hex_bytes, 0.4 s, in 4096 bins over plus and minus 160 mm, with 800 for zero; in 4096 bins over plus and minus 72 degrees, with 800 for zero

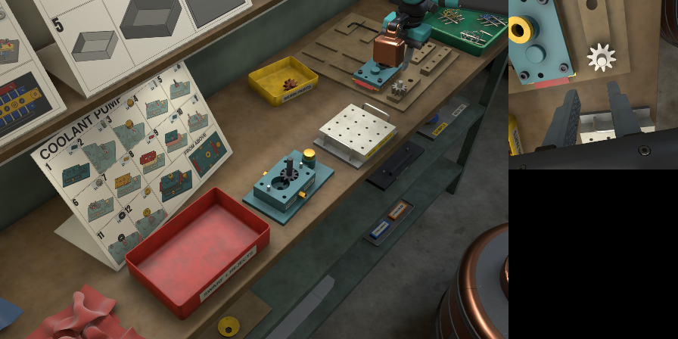R 371 834 1192, -2 100 1, 79 3 -62, 30. Camera 961, -1 72 69, 100 1 0

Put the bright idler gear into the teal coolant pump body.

8718558107FD8027FCBA1
